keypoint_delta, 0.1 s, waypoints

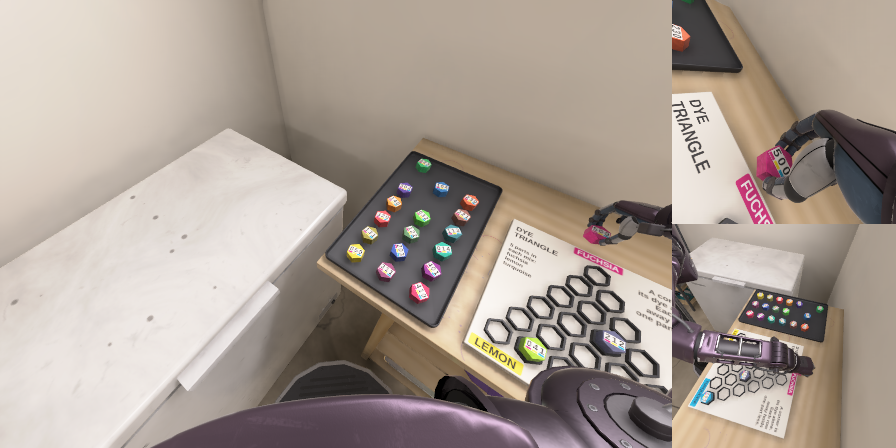R 570 459 299, 1 100 0, 17 0 99, 31, tips 13 18 105, 20 62 105, 5 62 105, -8 34 48, -18 34 43. Base. Camera 1385, 0 82 58, 100 0 0

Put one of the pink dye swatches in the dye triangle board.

R499507446500500515497500487t501513498i499494499m501494498r500500501l500500500
